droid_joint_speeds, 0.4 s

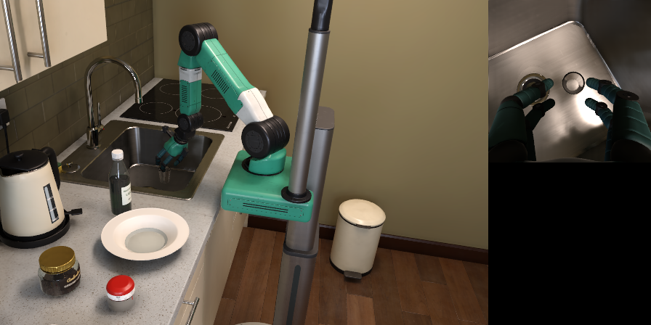R joints 30 46 135 -3 -31 89, 463 -224 99, 44 -23 -87, -44 -90 1, 49, tips 19 -32 147, 18 33 147, -18 33 147, -18 -33 147. Torso joints 823. Camera -58 1290 953, 12 -88 -47, -98 -17 7

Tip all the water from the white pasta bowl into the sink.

[-0.02, -0.18, 0.12, -0.69, -0.09, -0.30, 0.78, 0.000, 0.015, -0.001, 0.000, -0.016, -0.001, 0.000, -0.014, -0.001, 0.000, 0.014, -0.001, 0.000]
